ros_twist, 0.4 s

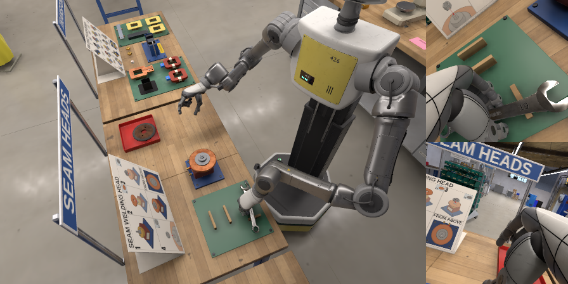R 494 -403 216, 48 13 -87, 81 -44 39, 39, tips 12 13 134, 16 89 135, 7 47 80, -11 44 71. L 543 69 16, -27 6 -96, -92 28 27, 16, tips 16 -33 134, 25 -64 133, 7 -66 133, -11 -71 131. Base. Camera 927 370 1121, -35 -49 -80, -75 65 -7

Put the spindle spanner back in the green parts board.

right_twist: {linear: {x: 0.000, y: 0.000, z: 0.000}, angular: {x: 0.00, y: 0.00, z: 0.00}}
right_gripper: {position: 0.038}
right_thumb: {thumb_x: 0.000, thumb_y: 0.000, thumb_z: 0.000}
right_index: {index_x: 0.000, index_y: 0.000, index_z: 0.000}
right_middle: {middle_x: 0.000, middle_y: 0.000, middle_z: 0.000}
right_ring: {ring_x: 0.000, ring_y: 0.000, ring_z: 0.000}
left_twist: {linear: {x: 0.000, y: 0.000, z: 0.000}, angular: {x: 0.00, y: 0.00, z: 0.00}}
left_gripper: {position: 0.067}
left_thumb: {thumb_x: -0.004, thumb_y: 0.020, thumb_z: 0.000}
left_index: {index_x: -0.007, index_y: -0.059, index_z: -0.008}
left_middle: {middle_x: -0.006, middle_y: -0.062, middle_z: -0.005}
left_ring: {ring_x: 0.000, ring_y: -0.047, ring_z: -0.004}
cmd_vel: {linear: {x: 0.000, y: 0.000}, angular: {z: 0.000}}
